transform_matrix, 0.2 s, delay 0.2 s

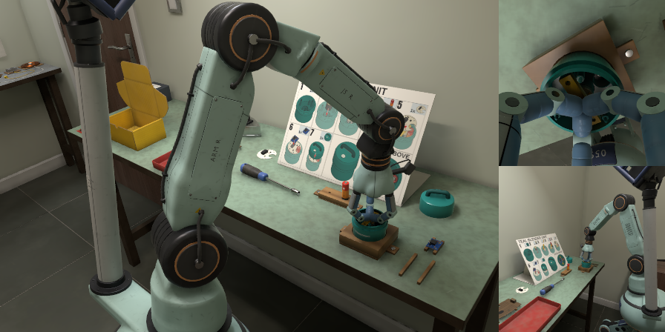R 361 -148 68, 1 5 -100, -86 -51 -3, 0, tips 0 -7 133, 7 4 133, -6 4 134. Base. Camera -364 -526 687, 60 63 -50, 68 -73 -10
matrix: 0.511 -0.860 0.010 0.361 -0.859 -0.510 0.049 -0.148 -0.036 -0.034 -0.999 0.068; gripper: 0.000; thumb: 0.000 -0.007 0.133; index: 0.007 0.004 0.133; middle: -0.006 0.004 0.134
base: 0.000 0.000 0.000

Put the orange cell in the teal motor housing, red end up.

matrix: 0.574 -0.819 0.006 0.366 -0.818 -0.573 0.050 -0.142 -0.037 -0.033 -0.999 0.096; gripper: 0.013; thumb: 0.000 -0.019 0.134; index: 0.016 0.009 0.132; middle: -0.016 0.010 0.133
